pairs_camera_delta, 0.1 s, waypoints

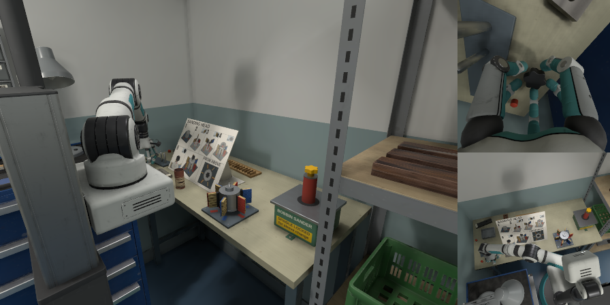R -466 57 1384, 2 95 32, -96 11 -25, 47, tips 0 -31 147, 30 -10 147, 19 26 147, -19 26 147, -30 -10 147. Base. Camera 526, -2 -94 -33

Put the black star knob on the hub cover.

position x=+0 y=+1 z=+0 grip=-20 thumb thumb_x=+0 thumb_y=+11 thumb_z=+0 index index_x=-11 index_y=+4 index_z=+0 middle middle_x=-7 middle_y=-10 middle_z=+0 ring ring_x=+6 ring_y=-9 ring_z=+0 little little_x=+11 little_y=+3 little_z=+0 | base forward=+0 left=+0 turn_left=+0.0
